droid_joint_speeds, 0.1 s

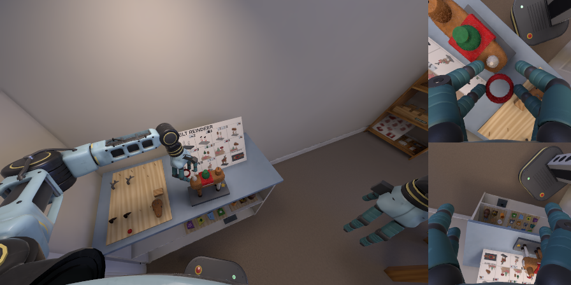R joints 121 108 -115 136 -92 100 75, 302 -381 377, 0 1 -100, -71 71 1, 112, tips 19 -66 131, 19 66 131, -19 66 131, -19 -66 131. L joints 61 52 -78 101 84 -76 26, 442 172 240, -9 -24 -97, -94 35 0, 38, tips 19 27 132, 19 -27 131, -19 -27 131, -19 28 131. Torso joints 859. Base. Camera 132 11 798, 67 10 -73, 14 -99 0

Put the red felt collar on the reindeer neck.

[0.00, 0.00, 0.00, 0.00, 0.00, 0.00, 0.00, 0.00, 0.000, 0.000, 0.000, 0.000, 0.000, 0.000, 0.000, 0.000, 0.000, 0.000, 0.000, 0.000, 0.18, -0.48, 0.09, -0.06, -0.22, -0.11, 1.24, 0.66, 0.000, 0.000, 0.000, 0.000, 0.000, 0.000, 0.000, 0.000, 0.000, 0.000, 0.000, 0.000, 0.000, 0.000, 0.000, 0.00]
